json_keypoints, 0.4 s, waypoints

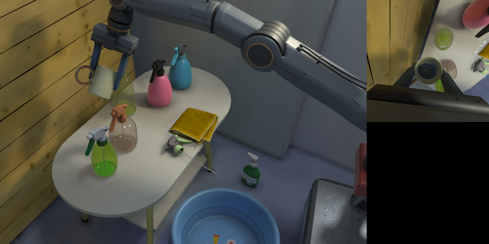R 1029 -47 573, 19 28 -94, -98 -2 -20, 73. Camera 494 827 1337, 21 -70 -68, -94 -33 5
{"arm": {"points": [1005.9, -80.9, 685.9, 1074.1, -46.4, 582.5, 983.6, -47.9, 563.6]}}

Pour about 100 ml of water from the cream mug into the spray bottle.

{"arm": {"points": [998.1, -95.6, 689.6, 1061.0, -61.3, 584.9, 979.9, -59.2, 569.4]}}
